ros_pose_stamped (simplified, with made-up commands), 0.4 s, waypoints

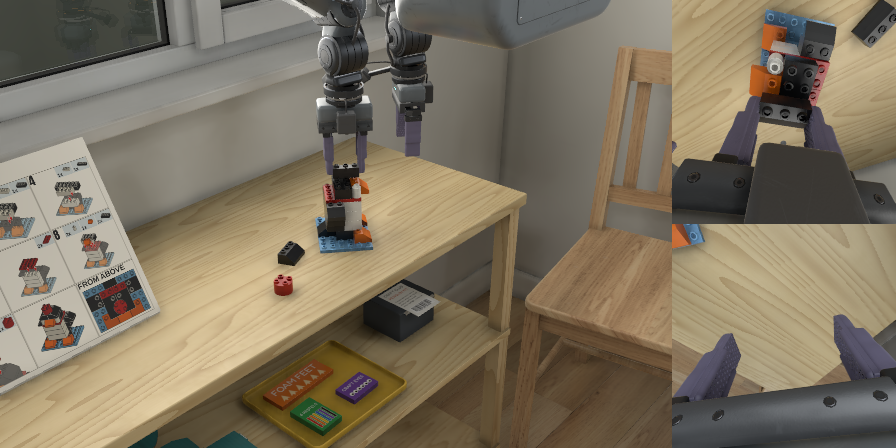R 340 -210 122, 0 0 -100, 76 -65 0, 94. L 327 -18 135, 1 -1 -100, 65 76 1, 46. Base. Camera -604 937 719, 63 -62 -47, -72 -70 -3
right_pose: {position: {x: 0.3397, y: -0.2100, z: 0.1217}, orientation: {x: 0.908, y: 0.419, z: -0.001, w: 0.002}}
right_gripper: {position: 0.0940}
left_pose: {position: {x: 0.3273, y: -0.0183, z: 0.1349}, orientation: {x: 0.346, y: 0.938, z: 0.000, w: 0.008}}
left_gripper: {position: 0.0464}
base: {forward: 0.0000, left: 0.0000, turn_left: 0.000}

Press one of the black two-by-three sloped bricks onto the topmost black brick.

right_pose: {position: {x: 0.3398, y: -0.2100, z: 0.1218}, orientation: {x: 0.908, y: 0.419, z: -0.001, w: 0.002}}
left_pose: {position: {x: 0.3268, y: -0.0179, z: 0.1277}, orientation: {x: 0.346, y: 0.938, z: 0.000, w: 0.008}}
left_gripper: {position: 0.0368}
base: {forward: 0.0001, left: 0.0000, turn_left: 0.000}
